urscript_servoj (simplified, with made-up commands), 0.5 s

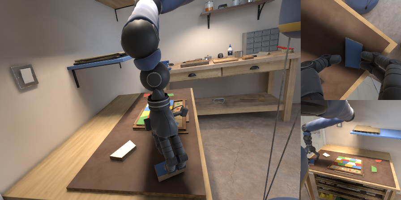R joints 79 18 -107 97 -71 -13 67, 673 20 48, 0 -1 -100, -20 98 -1, 50, tips 0 -37 160, 15 36 161, -15 36 162. Torso joints 904. Base. Camera 718 420 388, -6 -94 -32, -98 11 -16
servoj([1.3790, 0.3119, -1.8756, 1.6942, -1.2369, -0.2328, 1.1696])
rq_move(171)
set_thumb([0.000, -0.037, 0.160])
set_index([0.015, 0.036, 0.161])
set_middle([-0.015, 0.036, 0.162])
set_torso([0.904])
set_base([0.000, 0.000, 0.0000])

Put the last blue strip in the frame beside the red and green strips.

servoj([1.3753, 0.3043, -1.8773, 1.6848, -1.2323, -0.2348, 1.1496])
set_thumb([0.000, -0.037, 0.159])
set_base([0.000, 0.000, 0.0001])
